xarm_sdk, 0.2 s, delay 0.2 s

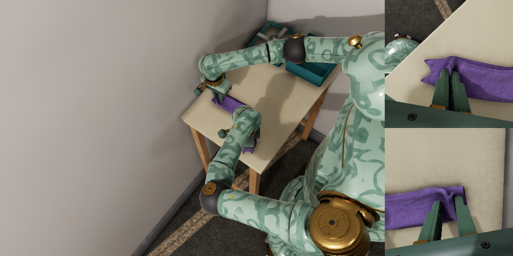R 560 -167 24, -6 1 -100, 99 -14 -6, 20. L 379 -31 23, 2 -5 -100, 41 -91 5, 3. Base. Camera 178 423 1161, 33 -33 -89, -87 -47 -15
right.set_servo_cartesian([560.3, -166.7, 24.2, -176.6, 0.0, 81.7])
right.set_gripper_position(154)
left.set_servo_cartesian([378.5, -30.7, 23.4, 176.9, 0.3, 24.2])
left.set_gripper_position(27)
base.move(0.0, 0.0, 0.0)

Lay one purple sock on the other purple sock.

right.set_servo_cartesian([571.2, -168.8, 33.9, -176.6, 0.1, 81.8])
right.set_gripper_position(263)
left.set_servo_cartesian([374.3, -20.5, 32.0, 176.9, 0.2, 24.3])
left.set_gripper_position(266)
base.move(0.0, 0.1, 0.0)
